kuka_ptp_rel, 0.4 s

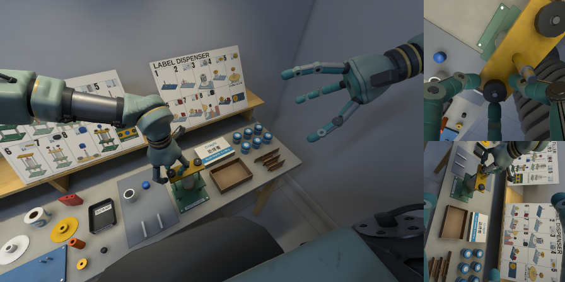R joints 27 126 -31 123 -23 56 146, 338 -329 1272, 38 71 -60, 90 -15 40, 142, tips 0 -82 147, 71 41 147, -71 41 147. L joints 106 9 -116 105 -101 75 -39, 431 -5 1019, 0 0 -100, -31 -95 0, 39, tips 0 28 147, 23 -14 146, -24 -14 146. Torso joints 464. Base. Camera 100 -30 1499, 64 -23 -73, -34 -94 0

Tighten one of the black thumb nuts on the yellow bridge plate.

R: PTP_REL {A1 -0.08, A2 -0.02, A3 0.08, A4 -0.01, A5 0.00, A6 -0.03, A7 0.04}
L: PTP_REL {A1 0.14, A2 -0.07, A3 -0.13, A4 -0.21, A5 0.32, A6 -0.04, A7 -2.77}
L: GRIP(27.1)
L: SET_thumb({thumb_x 0.0, thumb_y -9.1, thumb_z 0.0})
L: SET_index({index_x -7.3, index_y 4.1, index_z -0.1})
L: SET_middle({middle_x 7.2, middle_y 4.2, middle_z -0.1})
